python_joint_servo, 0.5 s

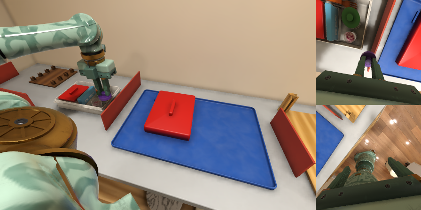R joints 138 40 -94 114 -95 119 -145, 383 -152 293, 0 0 -100, 0 -100 0, 110. L joints 80 115 -69 114 134 -108 73, 277 556 132, 0 -2 -100, 61 -79 2, 18. Torso joints 276. Base. Head 52 40. Camera 145 66 460, 48 60 -64, 78 -62 0
right.servo_j([2.410, 0.700, -1.641, 1.994, -1.666, 2.081, -2.535])
right.gripper.move(0.110)
left.servo_j([1.395, 2.001, -1.201, 1.993, 2.343, -1.882, 1.275])
left.gripper.move(0.018)
torso.move(0.276)
base.move(0.000, 0.000, 0.000)
head.move(0.899, 0.700)

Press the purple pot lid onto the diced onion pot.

right.servo_j([2.407, 0.700, -1.643, 1.995, -1.667, 2.080, -2.535])
left.servo_j([1.476, 1.986, -1.339, 1.710, 2.277, -1.864, 0.983])
left.gripper.move(0.000)
